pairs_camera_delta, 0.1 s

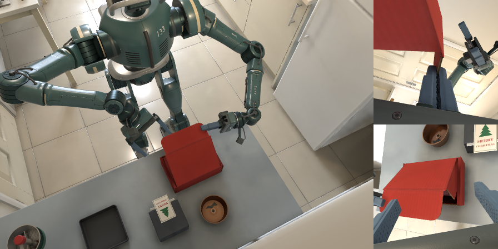R -110 61 1047, 55 62 56, -73 68 -4, 105. L 67 15 1176, -96 23 -17, 9 -33 -94, 2. Base. Camera 1217, 2 -47 -88

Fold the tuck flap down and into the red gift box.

R: position x=+37 y=+14 z=+7 rotation rx=+4.7 ry=-1.7 rz=-3.8 | L: position x=-1 y=+2 z=+8 rotation rx=-8.5 ry=+3.8 rz=-2.2 grip=+1 | base forward=+0 left=+0 turn_left=+0.0
